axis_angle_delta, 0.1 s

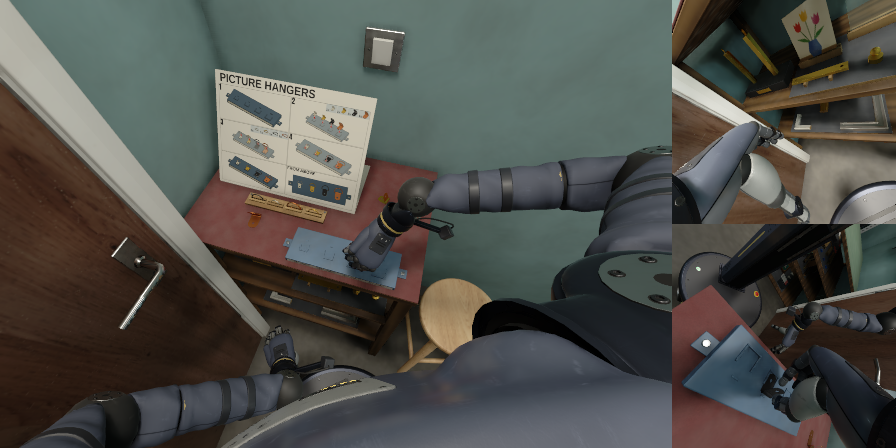R 385 -189 914, 50 17 -85, -67 70 -25, 4, tips 15 33 125, 16 61 125, 6 43 75, -10 40 66, -22 39 60. L 291 45 641, 0 0 -100, -100 0 0, 96, tips 15 12 123, 21 -106 124, 4 -106 125, -13 -107 122, -28 -104 102. Base. Head -21 57. Camera 116 -25 1535, 50 -20 -84, -37 -93 0

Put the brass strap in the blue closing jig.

right position: -0.6 -1.6 1.4; rotation: -0.30 0.21 -0.93 5.7; thumb: 0.0 -0.1 0.0; index: 0.0 0.0 0.0; middle: 0.0 0.0 0.0; ring: 0.0 0.0 0.0; little: 0.0 0.0 0.0
left position: 0.0 0.0 0.0
base: 0.0 0.0 0.0
head: 0.1 -0.1
